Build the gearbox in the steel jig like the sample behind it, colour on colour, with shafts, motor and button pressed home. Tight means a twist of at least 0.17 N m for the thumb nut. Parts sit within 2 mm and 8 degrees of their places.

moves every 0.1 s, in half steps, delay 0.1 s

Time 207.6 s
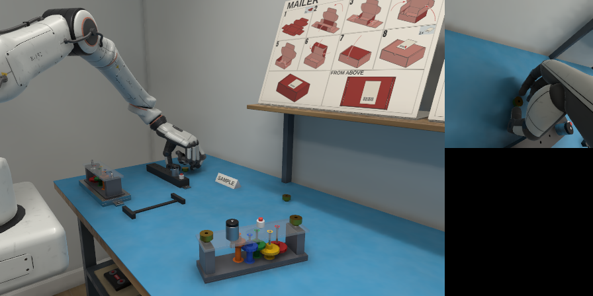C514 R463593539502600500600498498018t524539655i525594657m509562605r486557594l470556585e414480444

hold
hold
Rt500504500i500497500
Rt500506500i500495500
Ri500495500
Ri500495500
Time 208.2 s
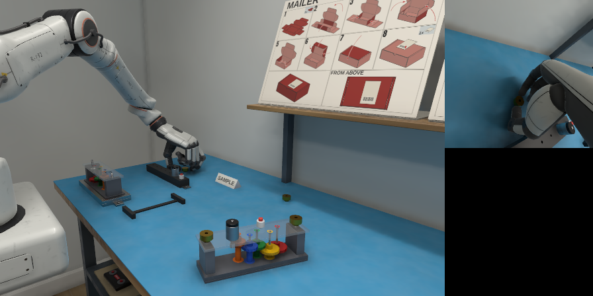C514 R463594539502600500600498498013t524542655i525592657m509562605r486557594l470556585e414480444

Ri501495500
Rt500501500i501494500
Rt500502500i500499499
Rt500501499i500498498r500500499l501500499
Rt501504498i501495497m500500496r500500496l501500496
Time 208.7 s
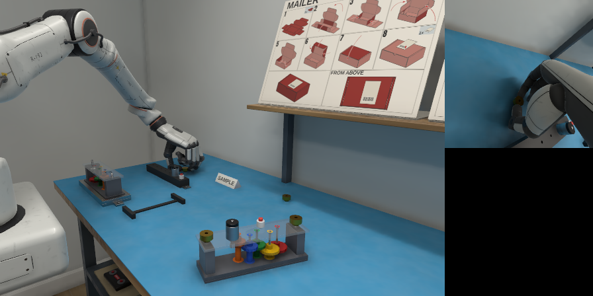C514 R463593539502600500600498498008t524545655i525587657m509562605r486557594l470556585e414480444

Rt501506497i501493497
R499494496m500500495r500500496l501501496
R496480495500498500500t501507498i501493498m500500495r500500496l501501496
R488462493500494500500r500500496
R465444481500490500500m500500496r500501496l500501497
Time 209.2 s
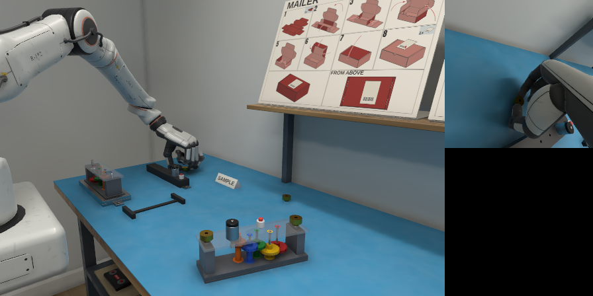C514 R462592539502600500600498499006t525546654i525585656m509562599r486557588l470557579e413479444

R441436469500486500500i501493497m500500496r500501496l500501497
R422438460500482500500
R414448454500480500500m500500496r499501496l500501497
R409454451498480501500
R407458452498482501500m500501497r500502498l500501498
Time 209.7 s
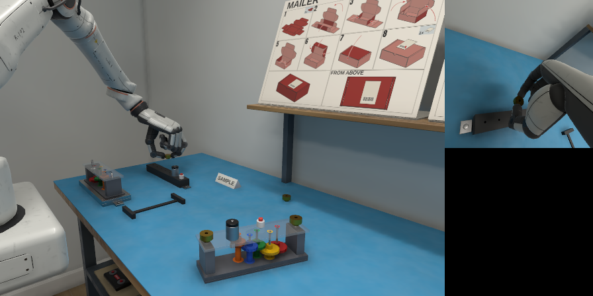C514 R446578531502600501599497513006t525546654i525585657m509562593r486558583l470558575e406459433

R403464451498482501500
R403466451499482502500m500502498r500502499l500501499
R402468449499480502500
R405472451499480502500r499502499
R402476449497480503500
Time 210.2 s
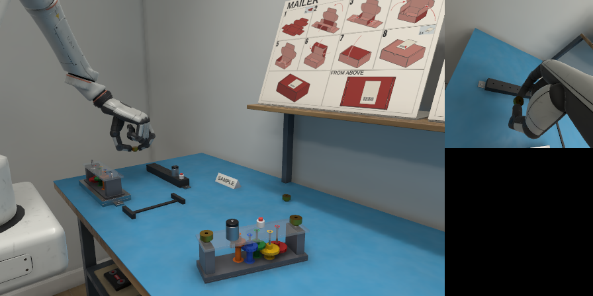C514 R421568518503600502595497530007t525546654i525585657m509564589r486560580l469560572e396444418

R403478451497482503500
R405486453498482501500
R414496456498484501500
R444514471499490502500
R478528488499496502500
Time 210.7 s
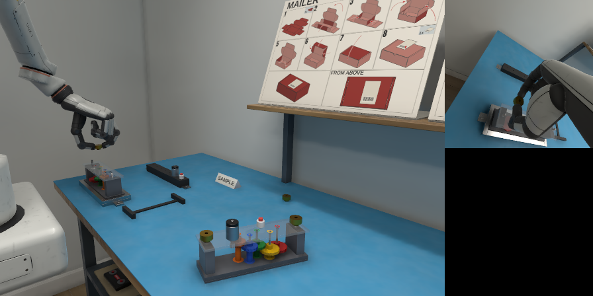C514 R395564505503600502589497546007t525546654i525585657m509564589r486561580l469560572e389437406

R497526497
hold
hold
hold
R502498499
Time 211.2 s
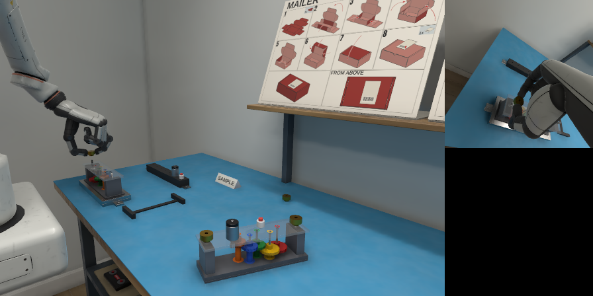C514 R392568504502600501588498548007t525546654i525585657m509564589r486561580l469560572e387438407

hold
hold
R502500499
hold
R502498499
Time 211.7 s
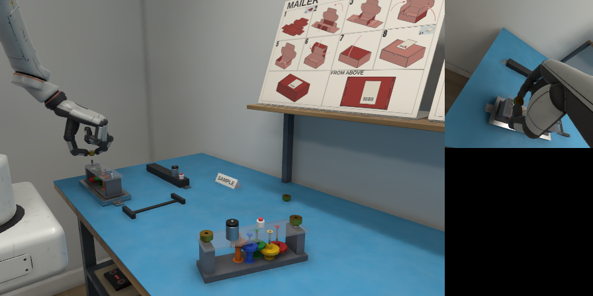C514 R393569504502600501588498548007t525546654i525585657m509564589r486561580l469560572e387438407

hold
hold
R498508501502500499500
R496518501
R496518501
R500510500502500499500
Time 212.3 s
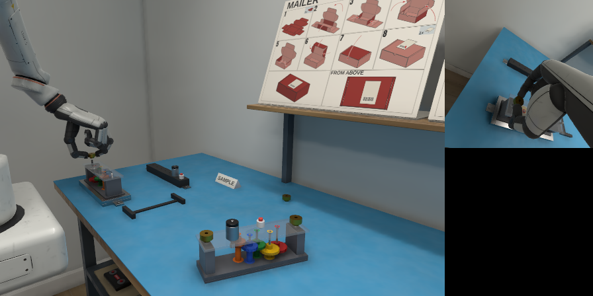C514 R392571504502600502588497548007t525546654i525585657m509564589r486561580l469560572e387439408

R501506498
R501506498
hold
hold
hold
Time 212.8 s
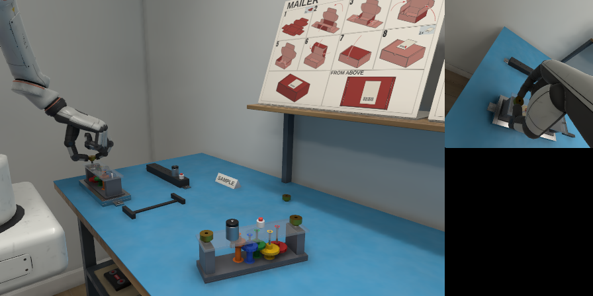C514 R392573505502600502588497548007t525546654i525585657m509564589r486561580l469560572e386440410

R501504498
R501508498
hold
hold
hold
Rt501507497m500500501r500500501l500500501
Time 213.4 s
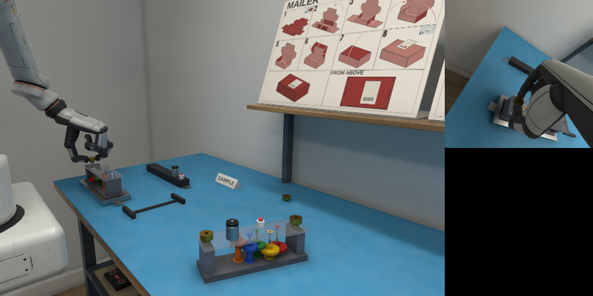C514 R392574504502600502588497548007t525546654i525585657m509564589r486561580l469560572e386440410

Rt500499499i500501499m500500502r500499502l500499502
Rt499495500i500505500m500499504r500499503l501499503
Rt496496500i504504500m500499504r500499503
Rt490500500i509501500m500500503r500500503l501500502
Rt486505500i513496500m500500503l500500502
R500498500t487507500i511494500r500500502
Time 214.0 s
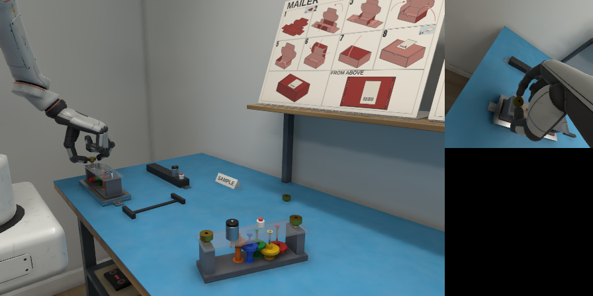C514 R392574504502600502588497548012t517543654i532588656m509564594r486560584l469559576e386440410

Rt494507500i506493500m500500502l501499502
Rt502508499i499492498r500499502
Rt507510498i495490497m500500501
Rt508507498i494492497m500500501
Rm500500501r500500501l500500501
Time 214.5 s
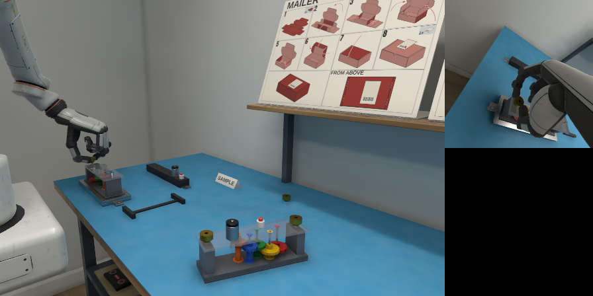C514 R392574505502600502588497548000t510552654i539579656m509563597r486559587l469558578e386440411

Rt508505498i495495497m500500501
Rt509505498i495495497
Rt510505497i494495496m500500501
Rt511506497i494495496
Rt511507496i494494496
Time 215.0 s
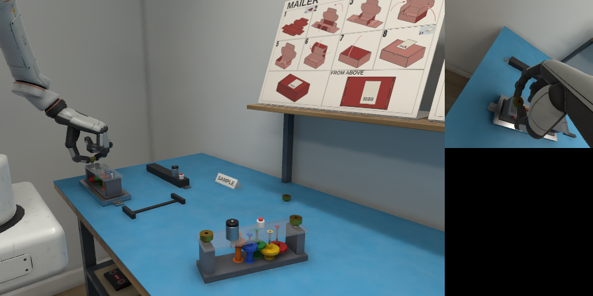C514 R392574505502600502588497548003t515548655i534582657m509563598r486559588l469558579e386440410

Rt511508496i495494496
Ri496493496
Rt505500500i497501500
Rt503498500i499503500r500500501
Rt502496500i500505500
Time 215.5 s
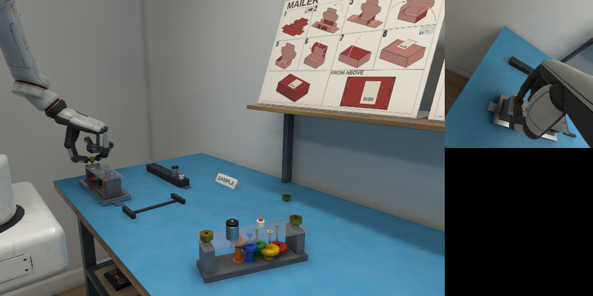C514 R392574504502600502588497548009t523544655i525586657m509563598r486559588l469558579e386440410

Rt499497499i502503499
Rt493500499i507501499
Rt487504500i512497500
Rt486507500i513494500
Rt491507500i508493500
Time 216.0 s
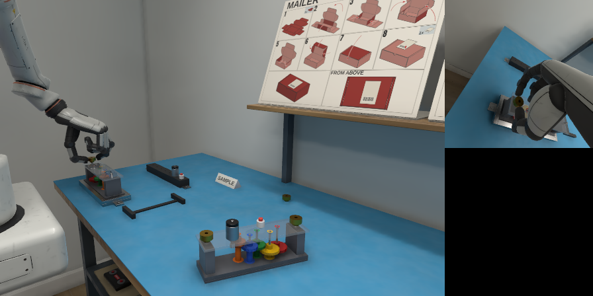C514 R392574505502600502588497548010t514544655i536587657m509563598r486559588l469558579e386440411

Rt498507499i501493499
Rt505509498i495491497
Rt507510498i494491497
Rt508507498
Rt508506498i495494497
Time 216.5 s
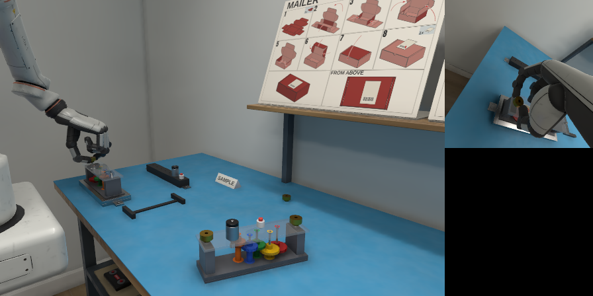C514 R392574505502600502588497548000t510552655i538579656m509563598r486559588l469558579e386440411

Rt509505497
Rt510505497i494495496
Rt511505497i494495496
Rt511506496i493495496
Rt511508496i494494496
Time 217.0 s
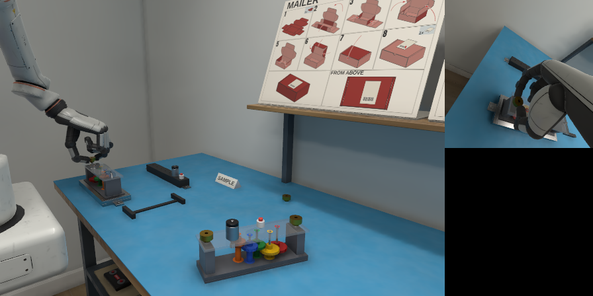C514 R392574504502600502588497548004t516547655i533583657m509563598r486559588l469558579e386440410

Rt510509496i496493496
hold
Rt503499500i498502500
Rt502496500i499505500
Rt501496499i500505500
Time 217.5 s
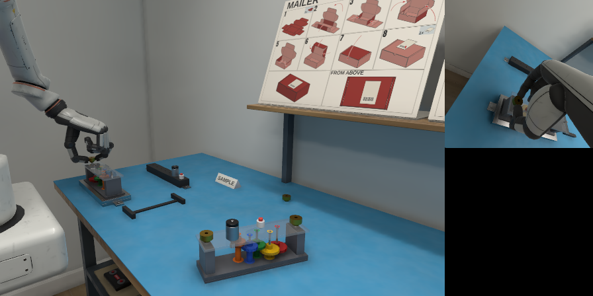C514 R392574504502600502588497548009t523545655i526586657m509563598r486559588l469558579e386440410

Rt496498499i505503500
Rt489502500i510499500
Rt486505500i514495500
Rt488507500i510493500
Rt496507499i504493499
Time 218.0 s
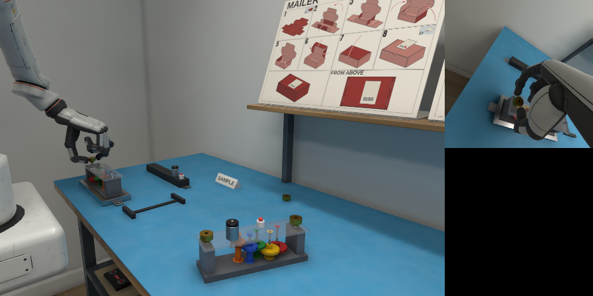C514 R392574505502600502588497548008t511545654i539586657m509563598r486559588l469558579e386440411

Rt503509499i497491498
Rt507510498i494490497
Rt508507499
Rt508506498
R499500498t509505498i495494496
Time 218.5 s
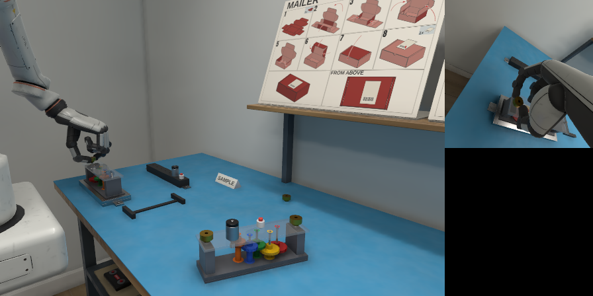C514 R392574505502600502588497548000t510551655i539580657m509563598r486559588l469558579e386440410

Rt509505497i493494496
Rt511505497i493495496
Rt511506497i493494496
Rt511507497i494494496
Rt510508496i495493496
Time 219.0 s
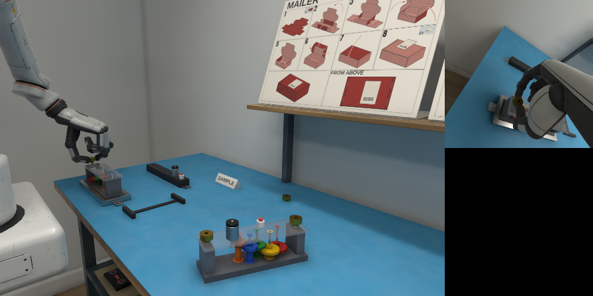C514 R392574504502600502588497548005t517547655i531584657m509563598r486559588l469558579e386440410

Rt509508496i497492496
Rt504499499i498500499
Rt502497500i499503500
Rt501496500i500505500
Rt498497500i503503500
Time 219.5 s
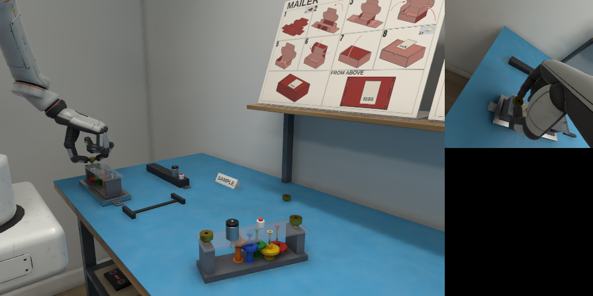C514 R392574505502600502588497548010t524543655i525587657m509563598r486559588l469558579e386440410

Rt492500500i509500500
Rt487504500i513496500
Rt486507500i512494500
Rt492507499i506494499
Rt500508499i499492498
